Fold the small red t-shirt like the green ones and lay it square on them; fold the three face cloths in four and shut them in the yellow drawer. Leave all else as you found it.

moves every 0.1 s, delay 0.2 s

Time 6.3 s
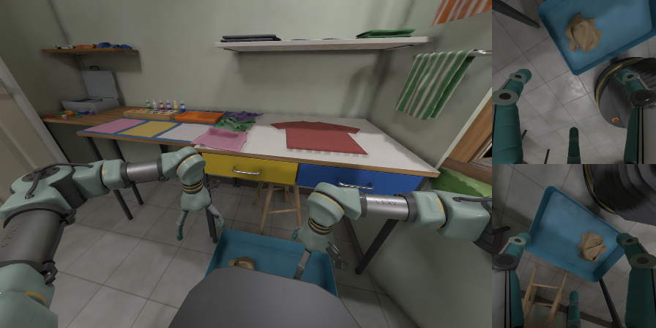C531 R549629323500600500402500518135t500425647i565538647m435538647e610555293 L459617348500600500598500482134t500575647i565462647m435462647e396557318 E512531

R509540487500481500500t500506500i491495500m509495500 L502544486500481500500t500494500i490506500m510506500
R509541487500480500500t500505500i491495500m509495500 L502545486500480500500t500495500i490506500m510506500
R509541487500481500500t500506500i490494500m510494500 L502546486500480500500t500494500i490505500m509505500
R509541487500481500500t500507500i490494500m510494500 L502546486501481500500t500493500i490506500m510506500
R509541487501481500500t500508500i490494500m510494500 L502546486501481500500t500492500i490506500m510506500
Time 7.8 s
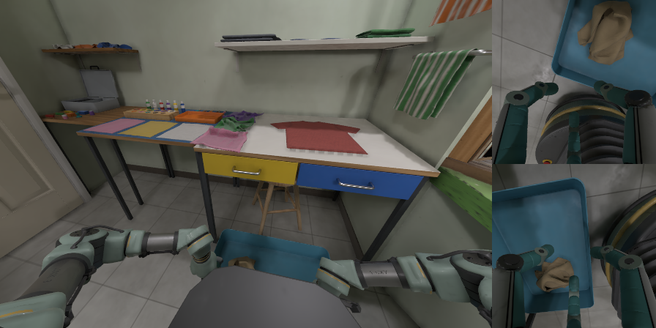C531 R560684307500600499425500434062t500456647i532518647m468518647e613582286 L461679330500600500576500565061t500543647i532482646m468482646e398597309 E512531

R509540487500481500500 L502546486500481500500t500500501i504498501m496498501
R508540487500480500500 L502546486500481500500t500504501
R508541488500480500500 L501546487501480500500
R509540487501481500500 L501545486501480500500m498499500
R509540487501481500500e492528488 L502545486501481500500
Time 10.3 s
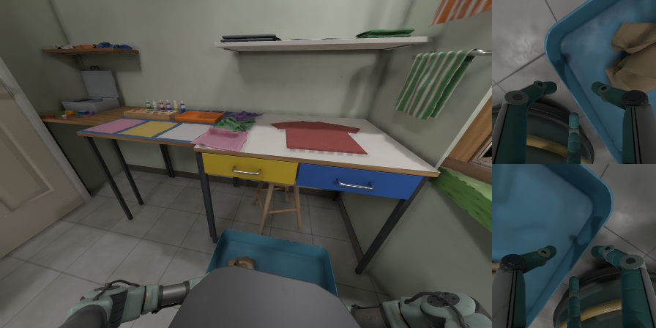C531 R569724296500600500480500402061t500461647i533519646m467519646e605607278 L463724318500600500520500598062t500539647i534481647m466481647e411627289 E512531

R499528494t500503500i498499500m502499500 L498528495t500498500i498501500m502501500
R500528498t500506498i493496498m507496498 L500528497t500494498i492504497m507504497e519510496
R500526500t500514495i484490493m516490493 L499526499t500487495i484509493m515509493e519507501
R500522500t500502499i497498499m503498499 L500522500t500498499i497502499m503502499
R500517500t500506498i491494496m509495496 L500516501t500504502i506497503m496497503
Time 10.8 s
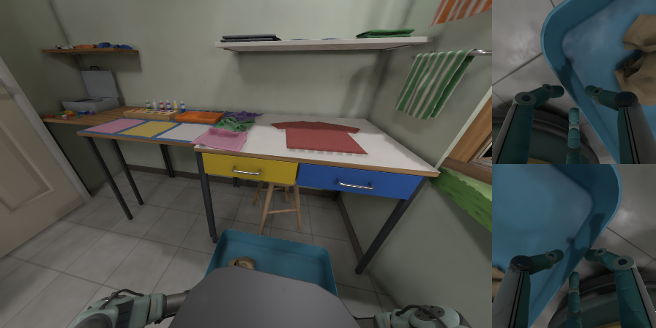C531 R568735293500600500480500402037t500474646i523513646m477513646e599616275 L462735315500600500520500598036t500526646i522487646m477487646e416632286 E512531

R500511501t500492504i510505505m490505505 L500511500
R500505501i511505505m489505505
R500501500500500500500i513506505m487507505
Ri505502501m495502501 L500499500
Ri499500499m501500499 Lm499500500
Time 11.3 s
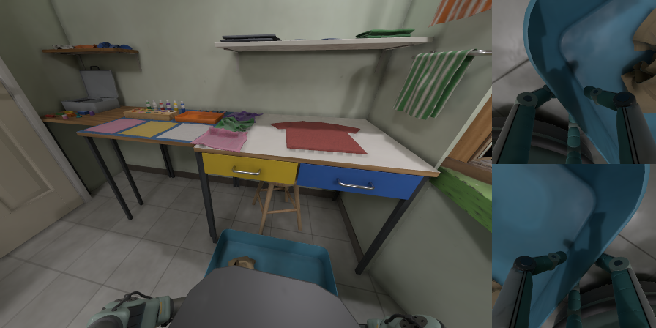C531 R568743293500600500480500402031t500476646i520512646m480512646e593621273 L462743315500600500520500598035t500526646i522487647m478487647e422634286 E512531

Ri497499499
R500499500t500505500i495497500m505497500 Lt500496500i496502500m504503500
Rt500506500i495497500 Lt500495500i495503500
Ri495497500m504497500 Lt500495500i495503500m505503500
Rt500506500i495497500m505497500 Lt500495500i495503500m505503500
Rt500506500i495497500m505497500 Lt500495500i495503500m505503500
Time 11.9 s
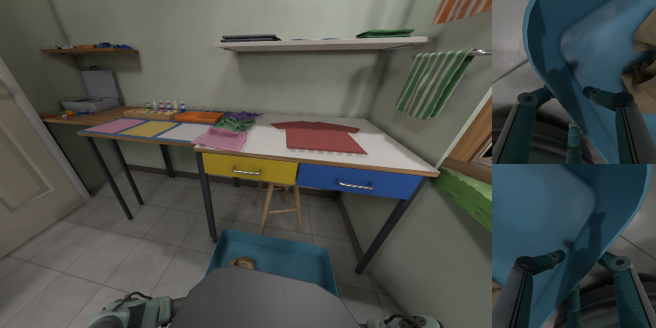C531 R568743293500600500480500402032t500477647i521512647m478512647e593622273 L462743315500600500520500598031t500523647i521488647m480488647e423634286 E512531

Rt500506500i495497500m505497500 Lt500495500i495503500m505503500
Rt500506500i494497500m505497500 Lt500495500i494503500m505503500
Rt500506499i494496499m501499499 Lt500495500i494503500m505503500
Rt500506500i494496499m500500499 Lt500495500i494503499m505503499
Rt500505500i494495499 Lt500495500i494504499m506503499
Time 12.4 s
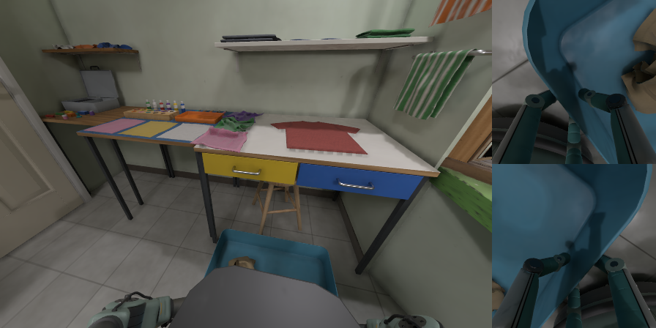C531 R568743293500600500480500402018t500486647i516510648m484509647e593622273 L462743315500600500520500598015t500516647i514492647m486492647e423634286 E512531

Rt500505500i494495499 Lt500495500i499501499m506503499
Rt500500499i493495499 Lt500500499m505503500
Rt500500499i493494498 Lt500501499m505504499
Rt500502499i494495498 Lt500494498i494504497m505504497
Rt500511495i488491491m510494495 Lt500485493i484510490m514510489
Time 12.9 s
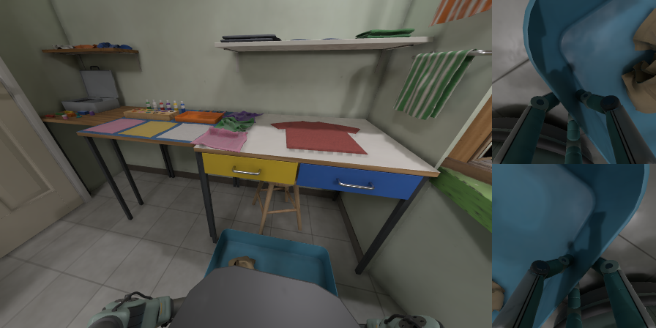C531 R568743293500600500480500402011t500491647i511508649m484509647e593622273 L462743315500600500520500598006t500511647i509494647m492494647e423634286 E512531

Rt500518491i479486484m519489489 Lt500478488i476514482m522514481
Rt500523486i473482477m525486483 Lt500477486i476515481m524515479
Ri479482481m518487487 Lm523515480
Rt500522486i480482482
Rm515487489
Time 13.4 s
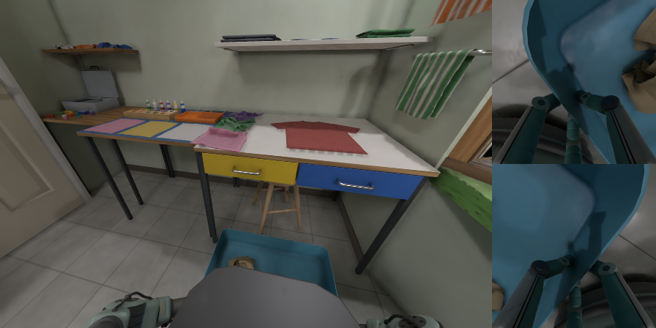C531 R568743293500600500480500402001t500493646i503507645m492507643e593622273 L462743315500600500520500598000t500510646i506496645m495496646e423634286 E512531

Ri481481482
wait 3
R500497500 L500497500
R500496500i482480483m514486489 L500496500
R500494500 L500494500
R500493500 L500493500
R500493500 L500493500
R500494499 L500494500
R500494499t500523485i483479483m513486489 L501495500
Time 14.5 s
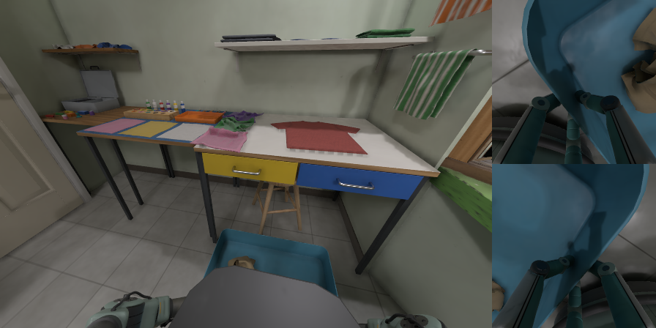C531 R568742293500600500480500402001t500493646i503506645m492507643e594621273 L462742315500600500520500598000t500510646i506496645m495496646e422634286 E512531

R500495500 L501495500
Lm522514482
hold
hold
Lm523515480
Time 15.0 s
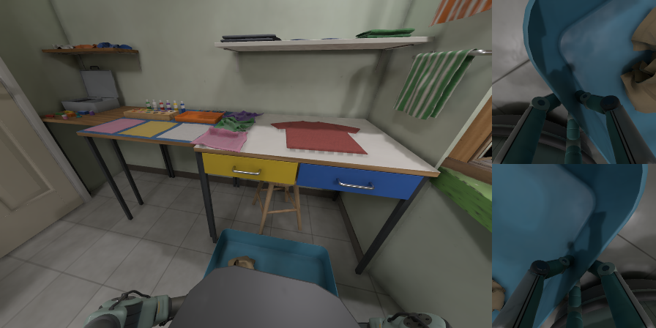C531 R568741293500600500480500402001t500493646i503506645m492507643e595620273 L462741315500600500520500598000t500510646i506495645m495495646e420633286 E512531

Ri484479484m512486490
B496500500
B484500500
B468500500
Rt501524484i485479484m511486491 B454500500
B446500500
B447500500
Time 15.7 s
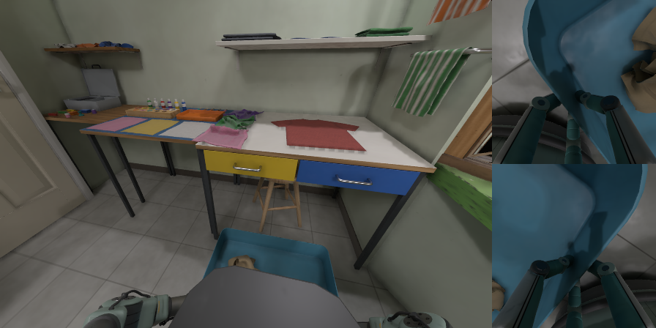C531 R568741292500600500480500402001t500492647i503506646m492506643e596620275 L462741314500600500520500598000t500510646i506496645m495496646e421633287 E512531

B455500500
B468500500
Rt501525483i486478484m510486491 L500499500 B485500500
B497502500
B502507500
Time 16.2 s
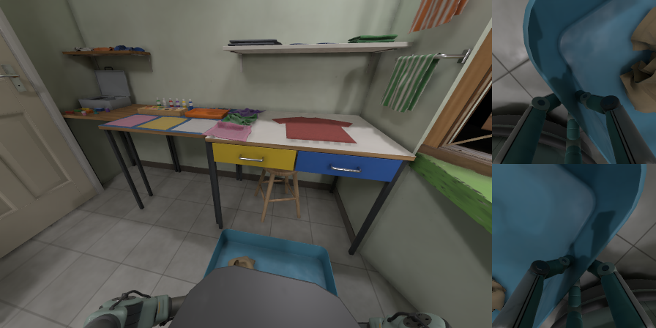C531 R569741294500600500480500402001t500492647i504506646m492506644e596620275 L463741316500600500520500598000t500510646i506496645m495496646e421633288 E512531

B501514500
Rt501525483i487478485m509486492 B500521500
B499527500
Lt500478486 B500533500
B500539500
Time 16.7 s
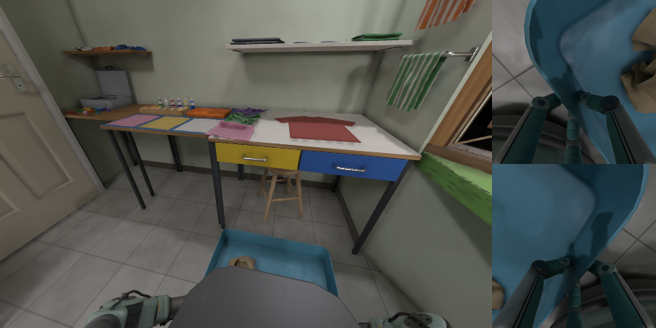C531 R568741292500600500480500402001t500492647i504506646m492506644e596620273 L462741315500600500520500598000t500510647i506496645m495496646e422633286 E512531

Rt501525483i487477485m508485492 B500544501
B499548501
B499553500
B500558500
B500562500
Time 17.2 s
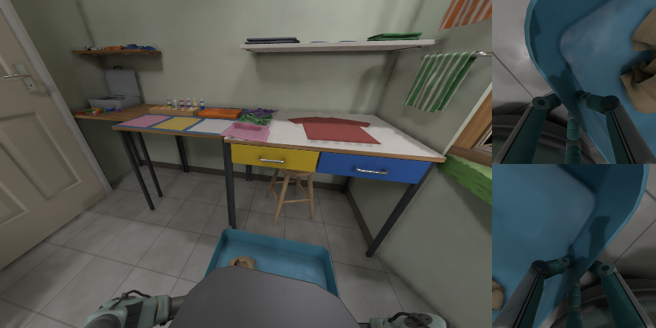C531 R568741292500600500480500402001t500492647i504506646m492506644e598620273 L463741315500600500520500598000t500510647i506496645m495496646e423633286 E512531

Rt501525482m507485492 B500565500
B500568500
B500571500
B499573500
B499575500
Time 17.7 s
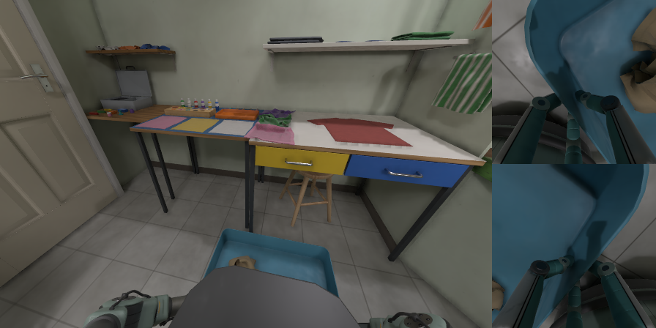C531 R568741292500600500480500402001t500492646i504506646m491506644e599620272 L462741315500600500520500598000t500510647i506496645m495496646e424633285 E512531

Rt501526482i488478485m506485492 B499576501
B500577500
B500577500
B500576500
Rt501526482i488478486m505484493 B499575500
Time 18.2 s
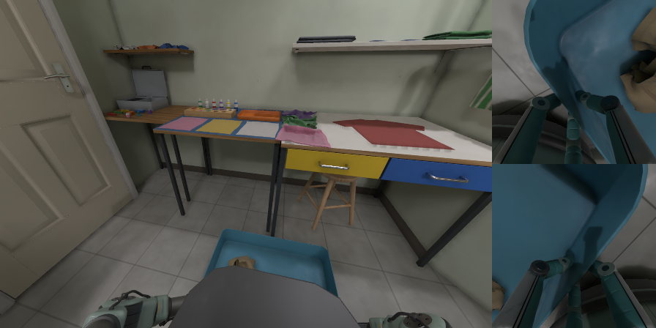C531 R568741293500600500480500402001t500492646i504506646m491506644e599620272 L462741315500600500520500598000t500510646i506496645m495496646e424633285 E512531

Rt501526482 B499573500
Rt501526482 B500572500
Rt501526482 B500569500
Rt501526481 B500566500
Rt501526481 B499563500
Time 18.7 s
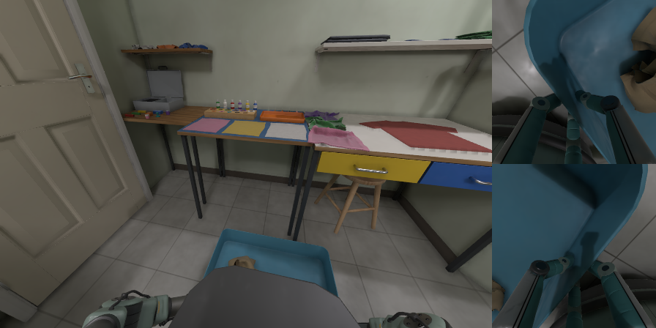C531 R568741293500600500480500402001t500492646i504506646m491506644e599620272 L462741315500600500520500598000t500510646i506496645m495496646e424633285 E512531

Rt501526481 B499559500
Rt501526481 B500555500
Rt501526481 B500550500
Rt502526481 B500545501
Rt502526481 B500539501
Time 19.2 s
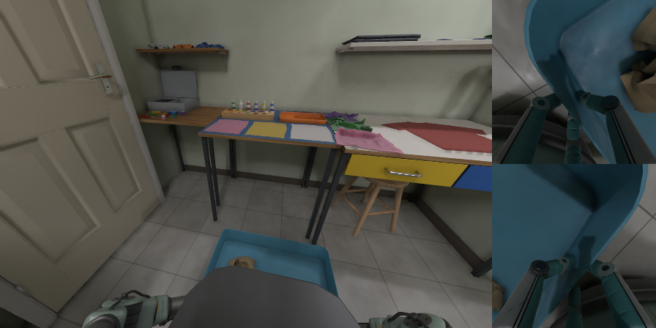C531 R569741292500600500480500402001t500492646i504506646m491506644e598620273 L463741315500600500520500598000t500510647i506496645m495496646e423633286 E512531

Rt502526481m504483493 B500534500
Rt502526481 B500528499
Rt502526481 B500522500
Rt502526481i488479486 B500516500
Rt502526481 B500510500
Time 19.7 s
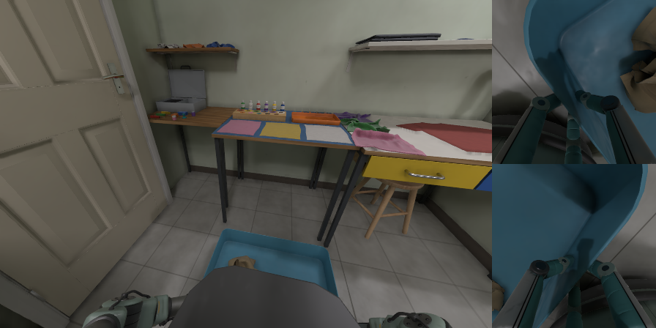C531 R569741292501600500480500402001t500492646i504506646m491506644e597620273 L463741315500600500520500598000t500510647i506496645m495496646e422633286 E512531

Rt502526481
Rt502526481
Rt502526481
Rt502526481
Rt502526481
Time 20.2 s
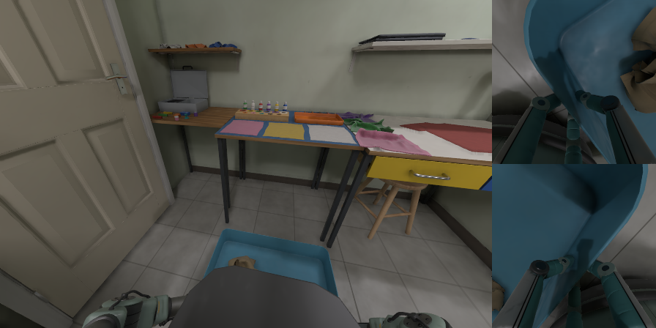C531 R568741292500600500480500402001t500492646i504506646m491506644e595620273 L462741315500600500520500598000t500510646i506496645m495496646e420633286 E512531

Rt502526481
Rt502526481
Rt502526481
Rt502526481
Rt502526481
Rt502526481
Rt502526481 L500498500
R500501500t502526481 L500501500
R500505500t502526481 L500505500
R500507499t502526481 L500507499
Rt502526481
Rt502526481
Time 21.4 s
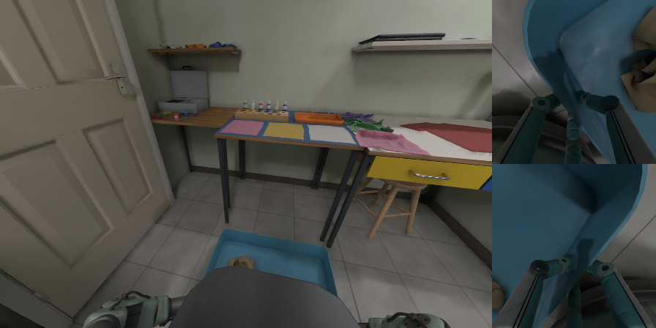C531 R568742293500600500480500402001t500492646i504506646m491506644e594621273 L462742315500600500520500598000t500510646i506496645m495496646e421634286 E512531

Rt502526481
Rt502526481
Rt501525483i487481487m506486494 Lt500479487i478514483m522514482
Rt501513493i493492495m503494498 L500499500t500490495i489507493m511507493
R500498500t500499500i501500500m499500500 Lt500501500i499500500m500500501
Rt500498500i501500500m499501500 Lt500502500i501499500m499499500
Rt500497500i503501500m497501500 Lt500503500i502499500m498499500
R500499500t500497499i503501499m496501500 Lt500503499i503499499m497499499
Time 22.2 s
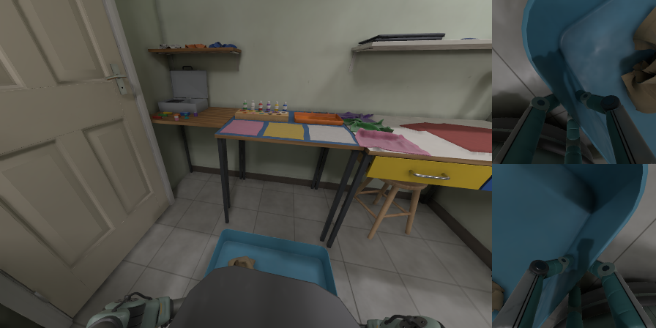C531 R568743293500600500480500402004t500491647i504507646m491507644e593622273 L462743315500600500520500598002t500511647i507495646m494494647e422634286 E512531

Rt500490500i512505500m490504501 Lt500508500i508496500m491496500
Rt500489500i516505500m488506502 Lt500510500i511495501m488495500
Lt500508500
Ri507501501m495502501
Rm500499501 Lt500501500i503499500
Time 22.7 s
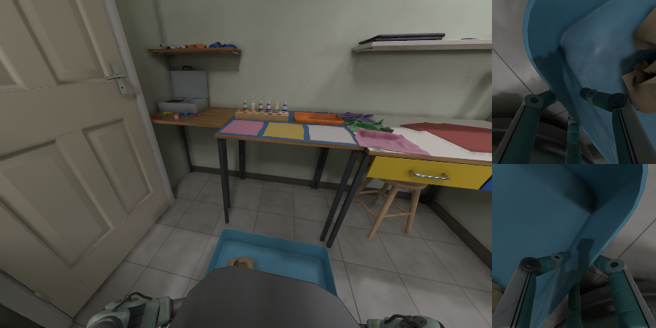C531 R569743293500600500480500402025t500480647i516511646m481512645e593622273 L462743315500600500520500598021t500521647i515490646m485491646e422634286 E512531

Rm502498501
Lm499500500
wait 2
R500491500 L500491500
R500483500 L500483500
R501472500 L499472500
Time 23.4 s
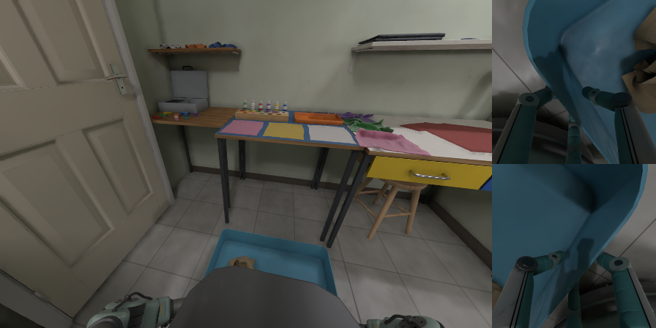C531 R568743293500600500480500402030t500478647i520512647m480511647e593622273 L462743315500600500520500598029t500523647i519489646m480489646e422634286 E512531

R500467499 L500467500
R500466499 L500466500
R500470500 L500471500
R500477500e511484506 L500478499
R500484500 L500484500
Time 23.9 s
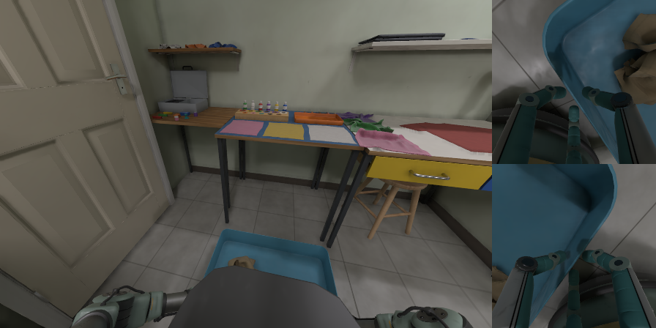C531 R568732293500600500480500402030t500478647i520512647m480511647e602614274 L462732315500600500520500598029t500523647i519489646m480489646e414630288 E512531

L500491500
R500496499
L500498499
hold
hold
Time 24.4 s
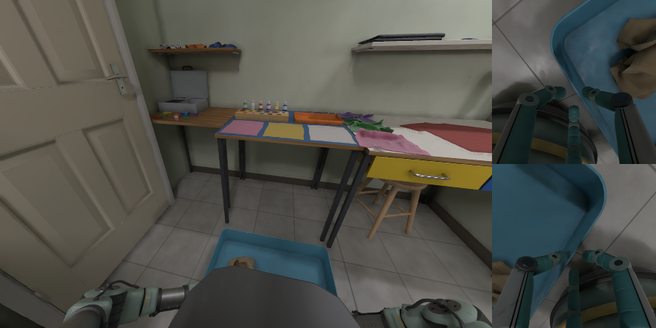C531 R568726293500600500480500402030t500478647i520512647m480511647e605610276 L462726315500600500520500598029t500523647i519489646m480489646e410627289 E512531

L500499500
B500497500
B500491500
B500484500
B500478500
B500471500
B500465500
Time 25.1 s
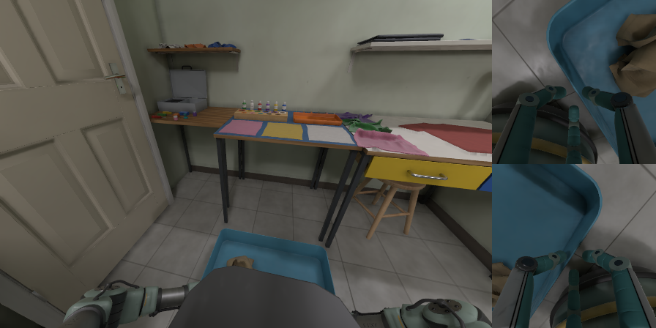C531 R569726293500600500480500402030t500478647i520512647m480511647e607609275 L463726315500600500520500598029t500523647i519489646m480489646e412627289 E512531

B500460500
B500454499
B500449499
B499444499
B499440500
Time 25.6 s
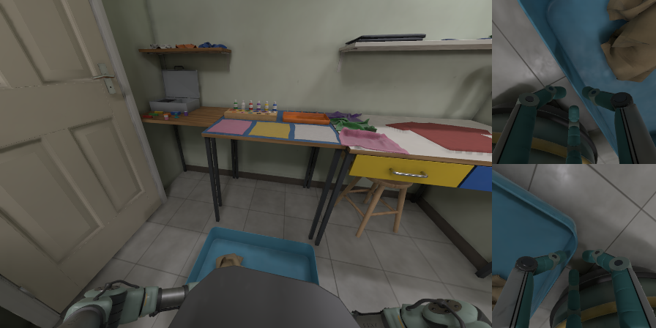C531 R569726293500600500480500402030t500478647i520512647m480511647e606609276 L463726315500600500520500598029t500523647i519489646m480489646e411627289 E512531

B500436500
B500433500
B500430499
B500427499
B500425499
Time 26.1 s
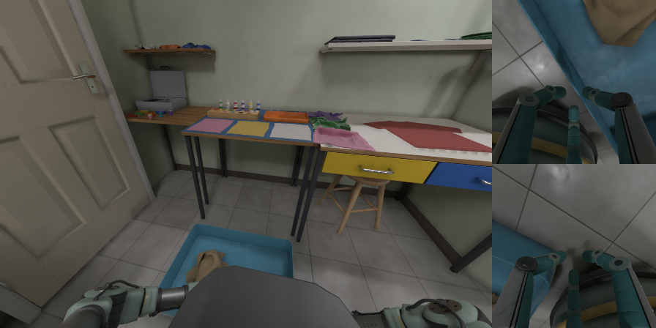C531 R569726293500600500480500402030t500478647i520512647m480511647e605609276 L462726315500600500520500598029t500523647i519489646m480489646e411627289 E512531

B500424500
B500424500
B499424499
B499424499
B500425499
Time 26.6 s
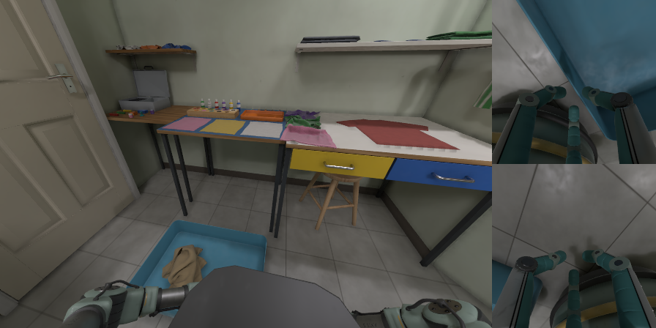C531 R568726293500600500480500402030t500478647i520512647m480511647e605609276 L462726315500600500520500598029t500523647i519489646m480489646e410627289 E512531

B500427500
B500430500
B500432500
B500435499
B500439499
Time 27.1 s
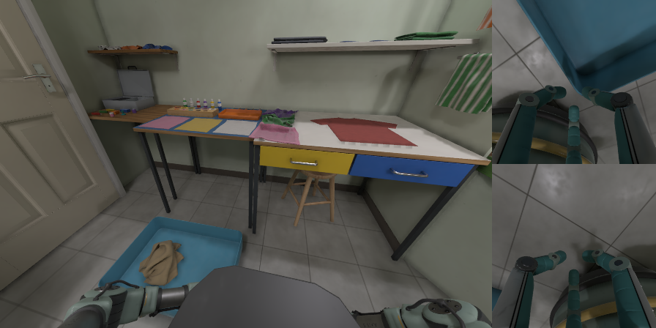C531 R568726293500600500480500402030t500478647i520512647m480511647e605609276 L462726315500600500520500598029t500523647i519489646m480489646e410627289 E512531

B500444500
B500448500
B499453500
B499459499
B500465500
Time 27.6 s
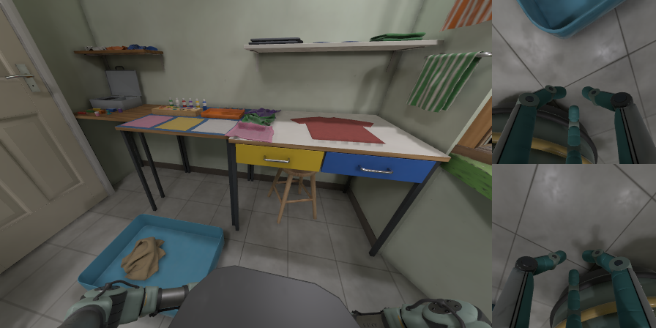C531 R568726293500600500480500402030t500478647i520512647m480511647e605609276 L462726315500600500520500598029t500523647i519489646m480489646e410627289 E512531

B500470500
B500476500
B500483499
B500490500
hold
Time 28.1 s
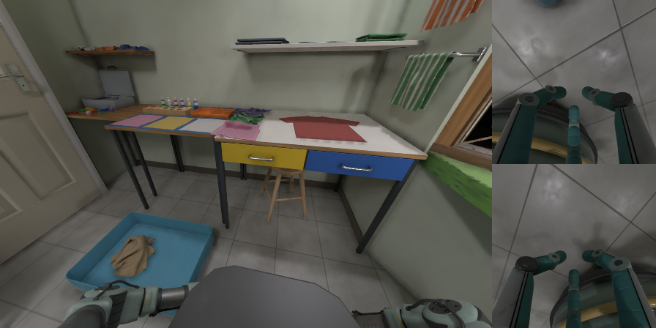C531 R568726293500600500480500402030t500478647i520512647m480511647e605609276 L462726315500600500520500598029t500523647i519489646m480489646e410627289 E512531

hold
hold
R500498500 L500498500
R500496500e499497500 L500496500e501497500
R500492500e499494500 L500492500e501494500
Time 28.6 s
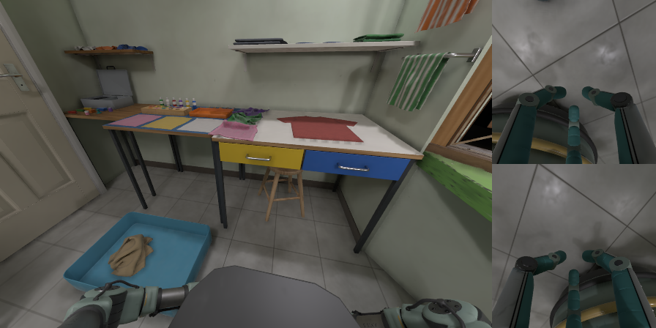C531 R569726293500600500480500402030t500478647i520512647m480511647e605609276 L462726315500600500520500598029t500523647i519489646m480489646e411627289 E512531

R500488499e499490500 L500488500e501489500
R500485499e499486500 L500485499e501486500
R500481499e499483500 L500481499e501482501
R500478500e499479500 L500478500e501479501
R500474500e500476501 L500474500e500476501
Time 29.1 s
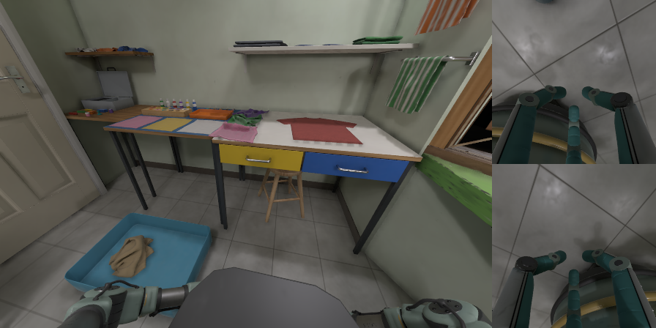C531 R568726293500600500480500402030t500478647i520512647m480511647e605609276 L462726315500600500520500598029t500523647i519489646m480489646e410626289 E512531

R500471500e501473501 L500471500e499475501
R500470499e502473501 L500470500e499474501
R500471499e501474500 L500471500e500475501
R500472499e500474500 L500472500e500475501
R500474500e499475501 L500473500e501475501
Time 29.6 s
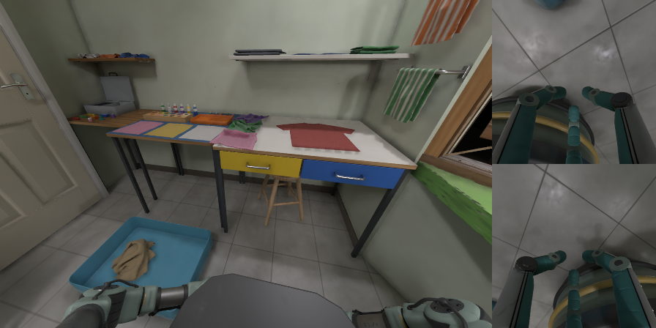C531 R568724293500600500480500402030t500478647i520512647m480511647e606609276 L462724315500600500520500598029t500523647i519489646m480489646e410626290 E512531

R500474500e499475501 L500474500e501475501
R500474500e499476500 L500474499e501475500
R500473500e499475500 L500474499e501475500
R500475499e498476500 L500475499e502475500
R500475499e498475501 L500474500e501475500
